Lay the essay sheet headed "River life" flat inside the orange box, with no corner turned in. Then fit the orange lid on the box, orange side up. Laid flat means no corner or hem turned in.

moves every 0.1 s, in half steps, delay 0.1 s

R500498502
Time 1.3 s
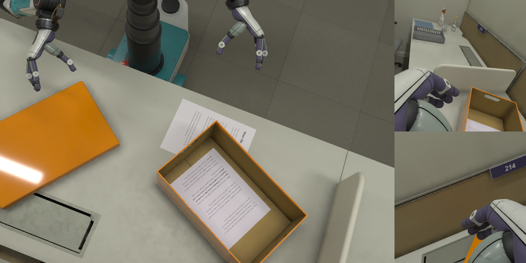C570 R424800396550553431421494439093t515490622i521603619m504605623r487605619l472601598e374834482 L554767400470560426406492532093t515510622i521397619m504395623r487394619l472398598e605770487

R500500498 L498500498
L492500497502504498500
L481504491503512492500
L471508484503520488500
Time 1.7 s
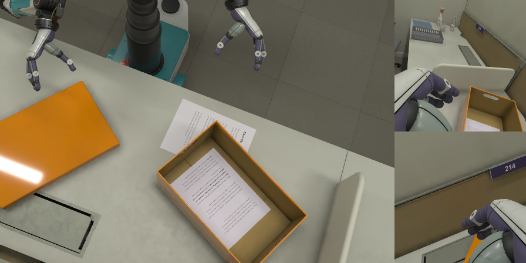C570 R424800395550553432421495438093t515490622i521603619m504605623r487605619l472601598e374834481 L552768399468562428407494536093t515510622i521397619m504395623r487394619l472398598e605770484

L460510479505526486500
R500500502 L450514476507532481500
L442522473508536477500
L435528471508542475500
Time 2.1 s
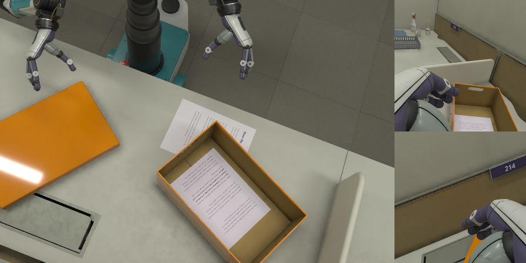C570 R424800395550553432421495438093t515490622i521603619m504605623r487605619l472601598e374834482 L541772394462570440418505557093t515510622i521397619m504395623r487394619l472398598e603774473

L433534471506546475500
L434540473504550476500
L436544475504550476500e477564440
L442550477502550476500e471590438
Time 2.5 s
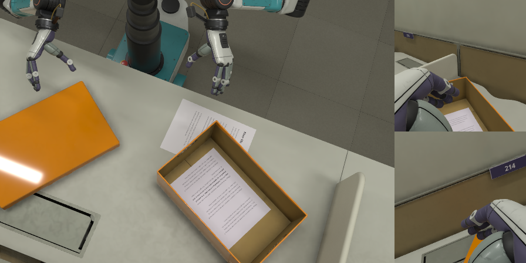C570 R424800395550553432421495439093t515490622i521603619m504605623r487605619l472601598e374834481 L526781388458581458447515583093t515510622i521397619m504395623r487394619l472398598e599786459

L452558476500550478500e470598452
L466564479498546480500e467606469
L479568484495542482500e462616483
R498500500 L491576483495536482500e462620499
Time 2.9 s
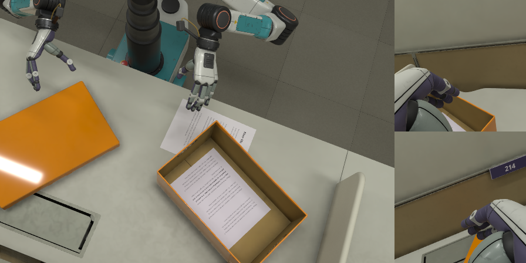C570 R424800395550553432421495438093t515490622i521603619m504605623r487605619l472601598e374834481 L517795384459587473483522596093t515510622i521397619m504395623r487394619l472398598e592810451

L509584485495530482500e461620519
R502498504 L525592492495526484500e463618539
L540600497495520482500e463612557
L550606502496514480500e462600569
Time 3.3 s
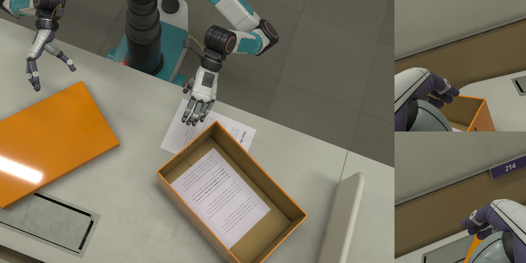C570 R424801395550553432421495438093t515490622i521603619m504605623r487605619l472601598e374834481 L523816381465591477505527596093t515510622i521397619m504395623r487394619l472398598e583837459

L559608511498510480500e464586577
L568610523500506480500e465576585
R500496504 L575606532502502480500e467560589
R498498500 L573600536506502479500e469546585
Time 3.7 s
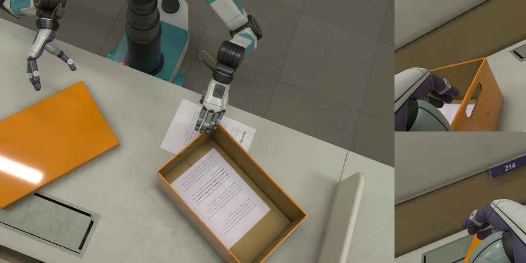C570 R424800396550553432421495438093t515490622i521603619m504605623r487605619l472601598e374834482 L538841386477595478513525596093t515510622i521397619m504395623r487394619l472398598e575854479

R498500496 L569592538506500479500e470536577
L566594543510498479500e474528572
R503502494 L560604541518498480500i494515507m501505501e479520564
L556612542529496486500i492525512m502509502l498504503e484514553
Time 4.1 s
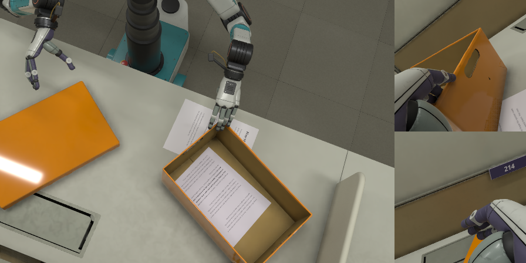C570 R423800396550553431421495438093t515490622i521603619m504605623r487605619l472601598e374834482 L552850394492595470519531593093t515510622i530371604m502385620r490385615l474392594e569860495

L503504494502500502500i490534517m503514504r497511505l497508505e502498496
Li489543522m503519506r497517508l497510506
L491508483i490541516m504515504r498510504l498506504
R498494506 Lt501500500i491538511r500501500l500502501
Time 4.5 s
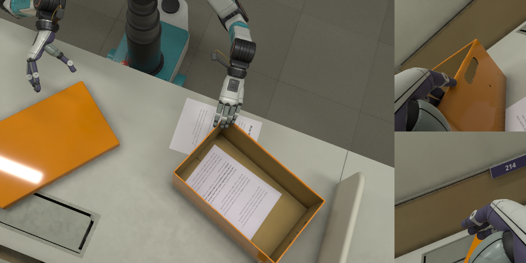C570 R423800396550553432421495439093t515490622i521603619m504605623r487605619l472601598e374834482 L552848393490593465519537591093t515510622i525384613m502396623r488398621l471401599e568861496

L498518498t502500500i491536510r500497499l501500500
Lt499500500m504504501l501498499
R502500498 Lt499500500m505501500
Li491533509m505500500l500498499
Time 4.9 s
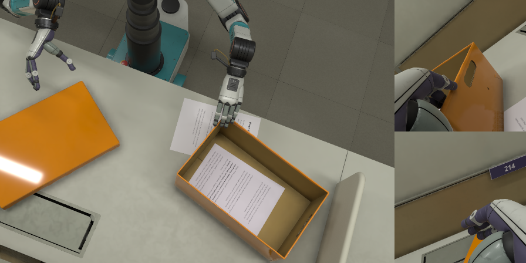C570 R423800396550553432421495438093t515490622i521603619m504605623r487605619l472601598e374834482 L552847393490593465519536591093t515510622i524387615m502401624r487395620l472399599e568861495

R502498498e508504499 L498522498m506499499
R502484500e534516493 L500510500i491534508m506498499e526472496
R504468500e559516491 L500492500m507497499e538448503
R504454500e569504490 L500478502m506498499e538434501
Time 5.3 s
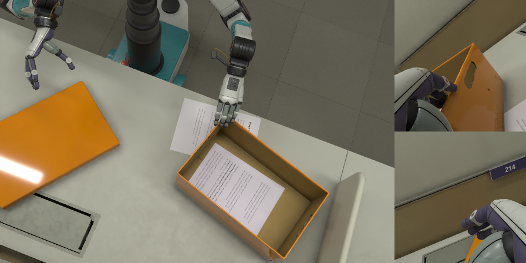C570 R424796396550553432422495438093t515490622i521603619m504605623r487605619l472602598e381836480 L552845393490594467519534592093t515510622i520396619m504399624r488395620l472399598e571856496

R502450500e569494490 L500464500m505497499e536432497
R500456500e568490492 L498460498506500500500i496514502e532436497
R500464498e564492499 L498462496i501495500m498498500e524440500
R500478500e562498503 L498474500i504481497m496499500e516452505
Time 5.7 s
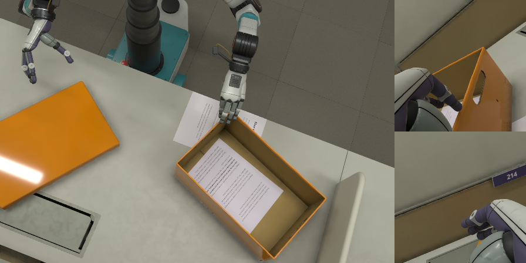C570 R424786395550553432422495438093t515490622i521603619m504605623r487605619l472602598e396834478 L552837393490595470519531593088t515510622i514418623m508396623r488395620l472399598e577842497

R500494500e552508502 L498490500502500500500i505480496m496499500e512474503
Re526510498 Li505486497e506492500
Li503493498
hold
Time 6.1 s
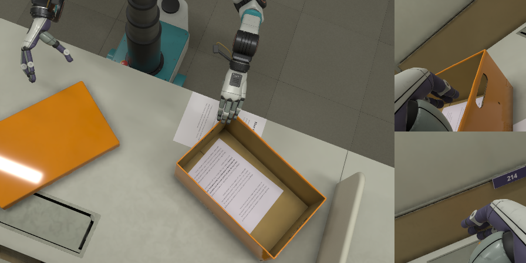C570 R424786395550553432421495438093t515490622i521603619m504605623r487605619l472602598e403835478 L552836393491595471519530594093t515510622i520398619m504395623r488395620l472399598e579839498

hold
R512506497498496504500e485500507 L504498506t500497500i500503501m500503500r500503500l500502501
R527516490495490508500e467498517 L511498513502502498500t500494500i500506502m500507500r500506500l500504502
R547526484491484515500e458496522 L515500517t500491500i500509503m500510500r500509499l500506503
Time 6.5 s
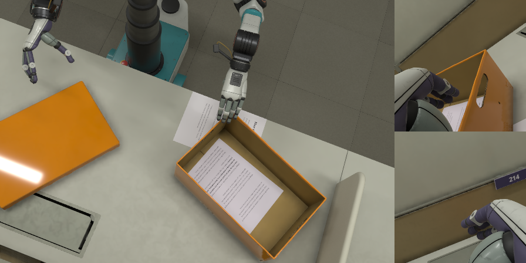C570 R427787394550554433424491436093t515490622i521603619m504605623r487605619l472602598e399835480 L553836394491596472519529594093t515507622i521399620m504398623r488398620l472400599e580838499

R561536481490480519500e470502521 L517500517502504498500t500490500i500510503m500511500r500510499l500506503
R568540478488478521500e493510517 L522500520504504498500t500497500i500502500m500502500r500506500
R572542476488476521500e507512513 L528500526506504498500t501481500i500510502m500506500r500505500l500505502
R574542478488476523500e509510509 L531498530504504498500t500499499i500502500m500502500r500502500l500497499
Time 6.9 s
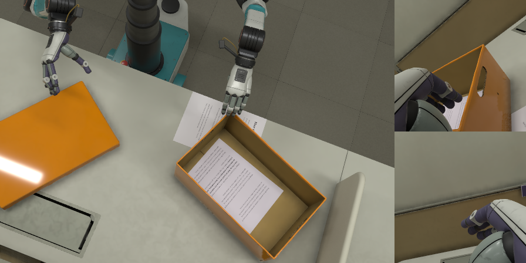C570 R442796389553556436438474426093t515490622i521603619m504605623r487605619l472602598e396836484 L558836399492596475523527594075t515497623i521407622m504406623r488407620l472407602e581836503

R572542478486476523500e508508503 L529500530504506498500t500498499i500503500m500504500r500502500l500499500
R572542476486476521500e510506499 L526504528506506498500t500491499i500507501m500505500r500501500l500501501
R574542476488476521500 L528506524506504498500t500503500i500499500m500501500l500499500
R574540476488476523500 L526510522504504498500t500503500i500498500l500503501
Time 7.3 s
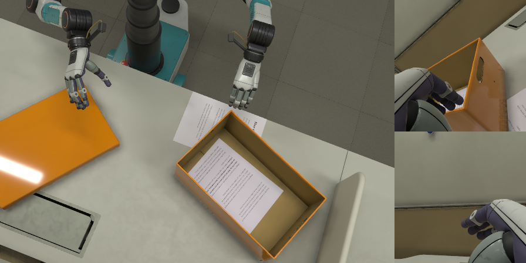C570 R458806384554560440459457420093t515490622i521603619m504605623r487605619l472602598e399837483 L564837405493597478527523594061t515488622i521414623m504411623r488409619l472407603e583834509

R572540476486476523500 L522516518504504498500
R572542476486476523500 L515524513504502498500
R572542478488476521500 L511530509504502498500
R572540478488476521500e512482473 L509534507504504498500
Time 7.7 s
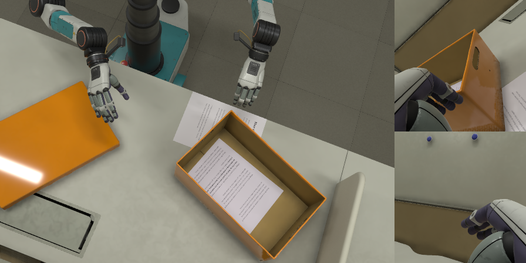C570 R475816379553564444483443419093t515490622i521603619m504605623r487605619l472602598e402836480 L568842408494598481529520594070t515495622i521410623m504410623r488409619l472409603e582834513

R572540476488476523500e513476467 L508536505
R572540476488476523500e521476466 L506540503502502500500
R572540476488478523500e525474464 L506542502504502500500
R574540476488478521500 L504540502504502498500
